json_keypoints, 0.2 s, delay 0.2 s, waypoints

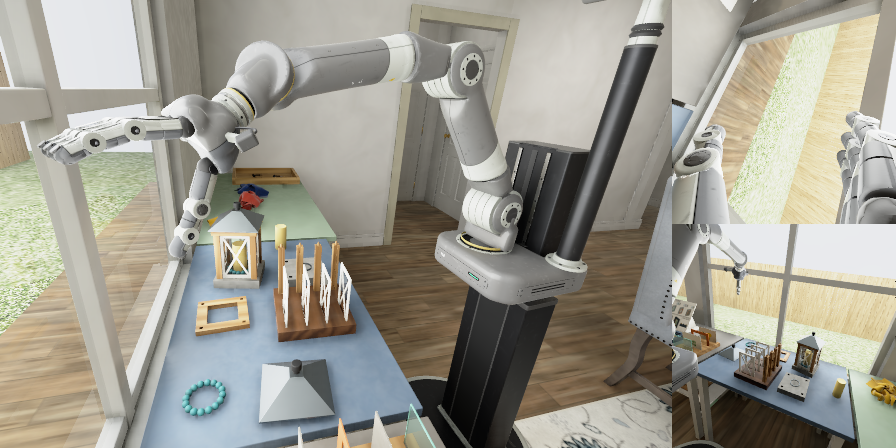R 869 186 524, 70 43 -58, 52 25 82, 152, tips 0 -92 176, 30 90 178, 0 90 178, -30 90 178. Base. Camera 771 648 665, -34 -87 -36, -94 34 6
{"arm": {"points": [785.0, 134.8, 593.3, 823.5, 164.6, 453.8, 913.8, 207.1, 594.3], "thumb": [0.0, -92.4, 176.0], "index": [30.3, 90.3, 178.2], "middle": [0.0, 90.2, 178.2], "ring": [-30.3, 90.2, 178.2]}, "base": [0.0, 0.0, 0.000]}

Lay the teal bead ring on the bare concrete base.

{"arm": {"points": [793.5, 107.5, 578.7, 824.5, 96.1, 434.7, 899.2, 205.1, 545.3], "thumb": [0.0, -92.3, 176.1], "index": [30.3, 90.1, 178.2], "middle": [0.0, 90.1, 178.2], "ring": [-30.3, 90.1, 178.2]}, "base": [-0.1, 0.0, -0.001]}
